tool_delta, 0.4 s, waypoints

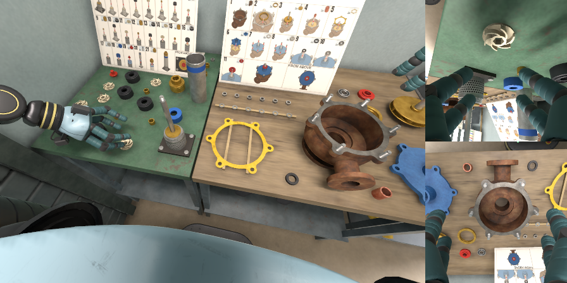R 365 169 212, 0 100 0, -98 0 21, 112, tips 19 -66 131, 19 66 131, -19 66 131, -19 -66 131. L -263 400 285, 62 74 26, -39 1 92, 52, tips 19 34 131, 19 -34 131, -19 -34 131, -19 33 131. Base. Camera 1290, 0 85 53, 100 0 0

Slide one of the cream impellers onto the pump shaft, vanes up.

R500500500i500500500 L534502533500500500501t500500500i500500500m500499500r500500500 B500500500
